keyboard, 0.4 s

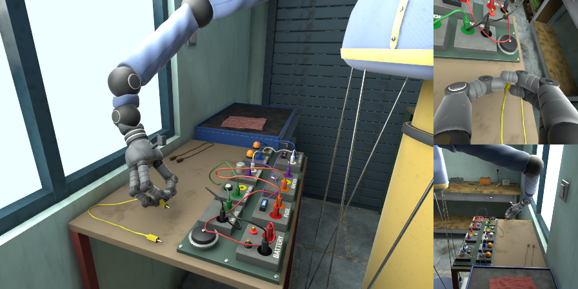R -134 381 578, 46 72 -51, -49 -27 -83, 0, tips 0 -11 158, 15 -1 157, -15 17 161. Base. Camera 453, 0 36 93, 100 -1 0

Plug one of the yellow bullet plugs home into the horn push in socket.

> a2 r47 w85 k7 j11 thumb 0 6 -5 index 0 -5 -3 middle 0 -4 -3
